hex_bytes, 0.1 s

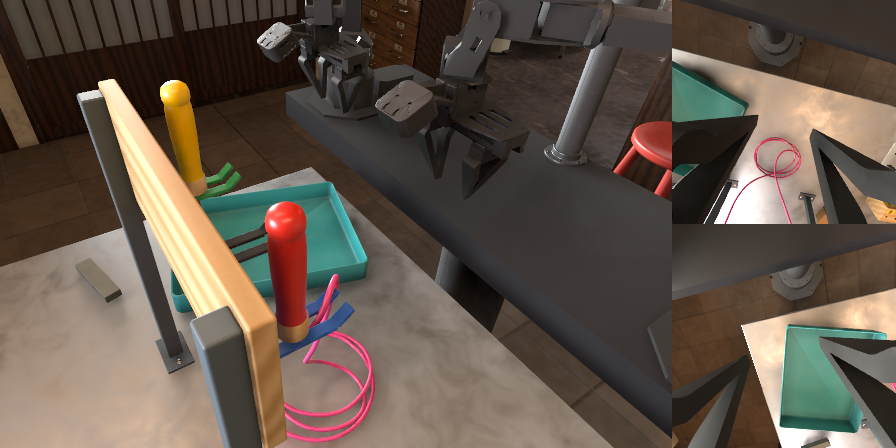R 2 346 748, 7 100 5, 56 0 -83, 66. L 152 329 483, 1 100 1, 53 0 -85, 50. Camera 1373, 2 64 77, 100 -2 0

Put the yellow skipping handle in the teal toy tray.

86B77C7FD7F37F68050007667E87C581F73F82D3E1
